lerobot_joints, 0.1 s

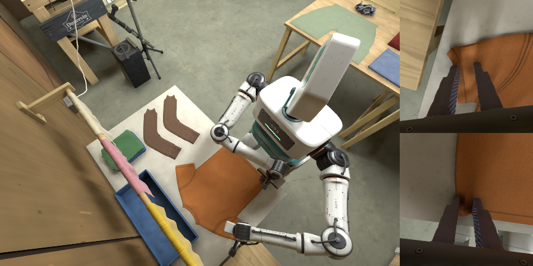R joints 77 -16 -92 100 -102 93 108, 227 140 14, 1 0 -100, 13 -99 0, 22. L joints 103 41 -120 90 101 -70 80, 507 253 15, 0 0 -100, 59 -80 0, 26. Torso joints 281. Base. Camera 611 165 1152, -20 -37 -91, -84 55 -4
{"right_j1.pos": 77.4, "right_j2.pos": -15.5, "right_j3.pos": -92.4, "right_j4.pos": 99.7, "right_j5.pos": -102.0, "right_j6.pos": 93.2, "right_j7.pos": 107.6, "right_grip.pos": 17, "left_j1.pos": 103.5, "left_j2.pos": 41.3, "left_j3.pos": -119.7, "left_j4.pos": 89.5, "left_j5.pos": 101.0, "left_j6.pos": -70.0, "left_j7.pos": 80.0, "left_grip.pos": 20, "t1.pos": 281.5, "forward.pos": 0.0, "left.pos": 0.0, "turn_left.pos": 0.0}

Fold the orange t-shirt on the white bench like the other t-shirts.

{"right_j1.pos": 77.1, "right_j2.pos": -14.5, "right_j3.pos": -92.5, "right_j4.pos": 100.3, "right_j5.pos": -101.9, "right_j6.pos": 92.8, "right_j7.pos": 107.1, "right_grip.pos": 14, "left_j1.pos": 103.1, "left_j2.pos": 40.8, "left_j3.pos": -119.7, "left_j4.pos": 89.1, "left_j5.pos": 100.9, "left_j6.pos": -69.7, "left_j7.pos": 80.2, "left_grip.pos": 16, "t1.pos": 281.0, "forward.pos": 0.0, "left.pos": 0.0, "turn_left.pos": 0.0}
